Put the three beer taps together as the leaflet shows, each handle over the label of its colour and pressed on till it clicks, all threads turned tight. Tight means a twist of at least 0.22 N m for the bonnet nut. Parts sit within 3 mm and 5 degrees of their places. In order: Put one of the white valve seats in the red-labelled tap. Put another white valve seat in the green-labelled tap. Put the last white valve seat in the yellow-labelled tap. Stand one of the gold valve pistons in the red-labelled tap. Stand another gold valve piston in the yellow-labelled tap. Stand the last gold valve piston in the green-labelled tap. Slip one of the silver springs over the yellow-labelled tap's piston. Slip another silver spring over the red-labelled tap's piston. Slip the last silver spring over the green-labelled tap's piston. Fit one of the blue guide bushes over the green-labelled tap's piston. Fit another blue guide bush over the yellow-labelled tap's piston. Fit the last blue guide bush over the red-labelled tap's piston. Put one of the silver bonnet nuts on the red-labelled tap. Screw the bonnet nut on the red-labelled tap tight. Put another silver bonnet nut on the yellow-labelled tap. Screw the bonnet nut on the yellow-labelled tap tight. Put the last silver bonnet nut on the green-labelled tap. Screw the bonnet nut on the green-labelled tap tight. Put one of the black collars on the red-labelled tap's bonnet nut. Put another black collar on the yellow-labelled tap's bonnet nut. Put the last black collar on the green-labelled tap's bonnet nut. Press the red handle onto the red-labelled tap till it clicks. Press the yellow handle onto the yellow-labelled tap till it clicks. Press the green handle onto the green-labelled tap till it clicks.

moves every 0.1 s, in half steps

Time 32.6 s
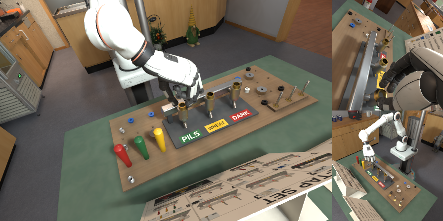C544 R502589351502600499600498509019t521546677i534586678m509587678r486556590l469557580e441495439

Rl501500502
Rr500501502l501500502
Rr500501502l500500502
R498492500l500500502
R498482500l500499502
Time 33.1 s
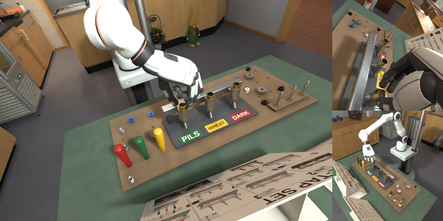C544 R502588351502600499600498509019t521546677i534586678m509587678r486557594l469557583e441495439

R498468500
R498462502
R498468502l501499501
R500480500
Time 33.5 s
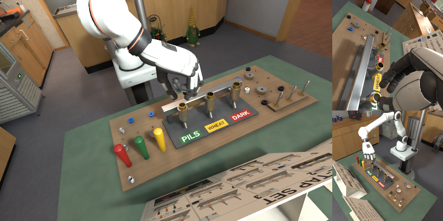C544 R502581351502600498600498509019t521546677i534586678m509587678r486557594l469556584e440494441

hold
R498498502
hold
hold
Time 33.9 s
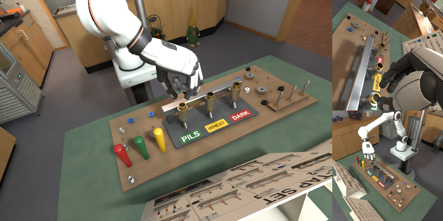C544 R502581351502600499600498509019t521546677i534586678m509587678r486557594l470555584e440494441

B500501500
B500508500
B500521500
R503498503 B499536500
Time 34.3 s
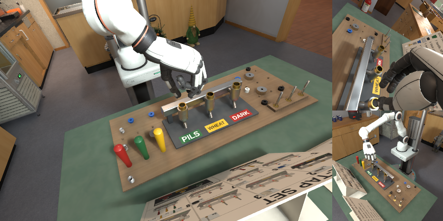C544 R505581352503600499600498509019t521546677i534586678m509587678r486557594l470555584e444494442

B499547500
B499554500
B499558500
R500498502500500500500 B499558500
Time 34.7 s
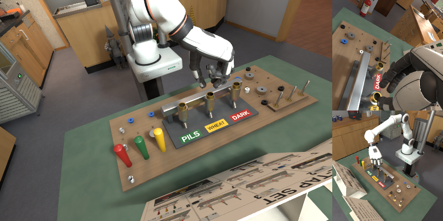C544 R526581362502600499600498509019t521546677i534586678m509587678r486557594l470555584e465494451

B499553499
B500544500
B500532500
B500517500
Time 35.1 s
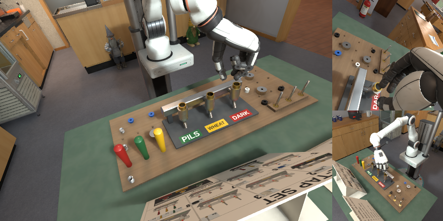C544 R546581370502600499600498509019t521546677i534586678m509587678r486557594l470555584e483494458

hold
hold
hold
hold
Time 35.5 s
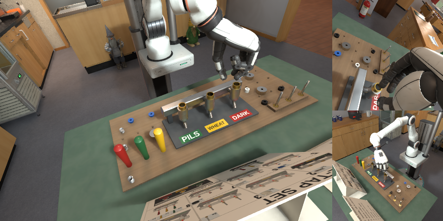C544 R545580369502600499600498509019t521546677i534586678m509587678r486557594l470555584e484494459

R498498502
Rt499494501i499509502m499495496
Rt499475503i498529504m498480479
Rt499454502i493547502m499472452
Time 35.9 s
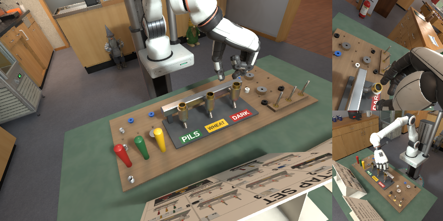C544 R545580369502600499600498509028t521539679i533597681m508578671r486557594l470555584e484494459

Rt501449497i490549496m500482439
Rt501462495i491533494m502496452
Ri494515495
hold
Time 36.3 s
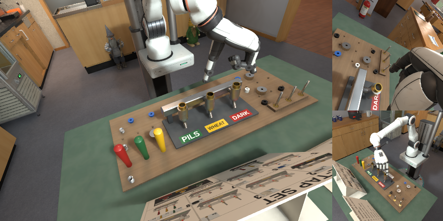C544 R545580369502600499600498509097t521486676i523647677m509561607r486557594l470555584e484494459

Rm500501498
hold
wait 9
R498488500t500506501i499491502
R498474502t500512501i499485502
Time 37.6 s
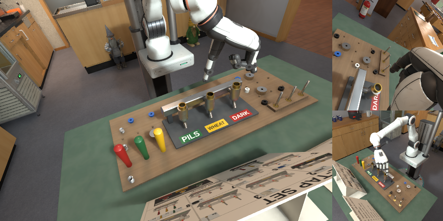C544 R545579369502600499600498509093t521488676i521643677m509562605r486557594l470555584e484494459

R500454502t500515501i500483501
R503438503t500513500i500488500
R506420507t500512500i500489500
R509410512t500513500i500487500
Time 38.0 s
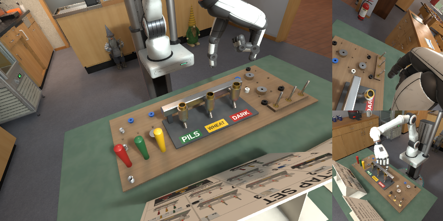C544 R546567370503600499600498509070t522504677i521627678m509562605r486557594l470555584e484493461

R519408520t500513500i500487500
R533418530t500511500i500488500
R551446544t500510500i500488500
R561482556502500502500t500510500i500488500
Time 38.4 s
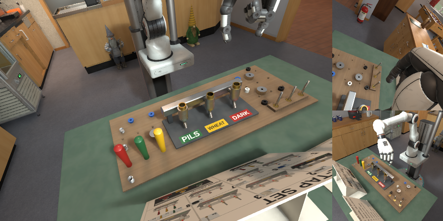C544 R553550376502600498600498509047t521518677i521611678m509562605r486557594l470555584e485491466

R564518560t500510500i500488500
R561542554500500500500t500510500i500488500
R553560548500500500500t500510500i500488500
R546570543t500510500i500495500
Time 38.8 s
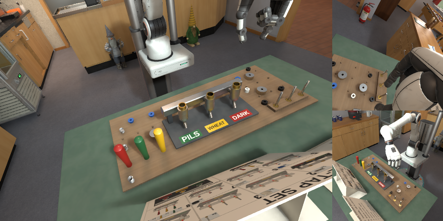C544 R567558388500600499600500509027t521531677i522596678m509562605r486557594l470555584e487489472

R536580535t500511500i500495500
R529586529t500501499i500496499r500500499
R524590524t500502499i500492499m500500496r500500496l500501497
R518594519t500503500i500499500m500500501r499500500l500501500
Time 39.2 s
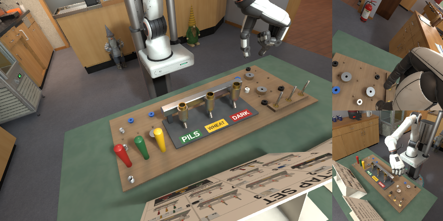C544 R575579395500600500600500509016t521538676i522588678m509562603r486557592l470556583e489489472

R511596514t500503500i500499500m500500501r499500500
R506596511t500499501i500503501r500500502l500499502
R504594507t500499500i500501500
R503590505t500504499i500497499m500500498r500500499l501500499
